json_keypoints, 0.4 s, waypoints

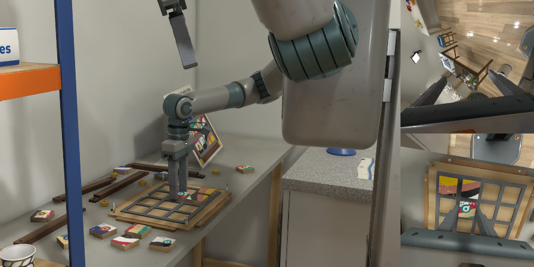R 467 -323 31, 0 0 -100, 15 99 0, 52. L 274 261 519, -42 65 -64, -1 -70 -71, 128. Base. Camera 35 999 539, 26 -94 -23, -96 -27 1
{"right": {"points": [467.3, -323.1, 151.3, 461.9, -358.3, 31.3, 472.8, -287.3, 31.4]}, "left": {"points": [323.3, 182.5, 595.0, 273.0, 208.7, 466.0, 274.1, 312.5, 571.5]}, "base": [0.0, 0.0, 0.000]}

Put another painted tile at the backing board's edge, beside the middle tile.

{"right": {"points": [499.1, -374.9, 188.0, 476.5, -403.3, 68.1, 521.4, -347.2, 67.9]}, "left": {"points": [323.1, 182.9, 595.1, 272.8, 209.0, 466.0, 273.9, 312.9, 571.4]}, "base": [0.0, -0.1, 0.000]}
